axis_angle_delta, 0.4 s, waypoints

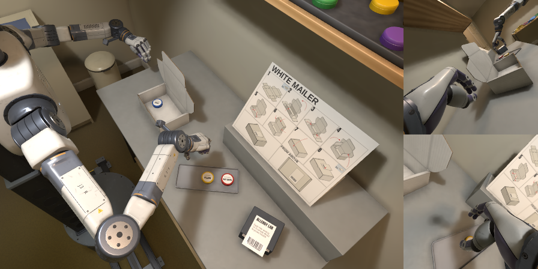R 475 -344 120, 0 0 -100, 100 9 0, 65, tips 15 7 124, 23 87 126, 6 87 125, -10 40 66, -21 39 60. L 568 239 134, 19 -61 -77, -23 73 -64, 3, tips 15 -38 124, 23 -56 125, 7 -56 125, -10 -40 66, -22 -39 59. Base. Camera 192 -782 997, 33 46 -82, 82 -57 0

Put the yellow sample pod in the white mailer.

right position: 0.0 -7.8 -3.5; rotation: 0.00 0.01 1.00 3.8; gripper: 6.5; thumb: 0.0 0.0 0.0; middle: 0.0 0.0 0.0; little: 0.0 0.0 0.0
left position: 0.0 0.0 0.0; gripper: 0.4; thumb: 0.0 0.0 -0.1; index: 0.0 0.0 0.0; middle: 0.0 0.0 -0.1; ring: 0.0 0.0 0.0; little: 0.1 0.0 0.0
base: 0.0 0.0 0.0
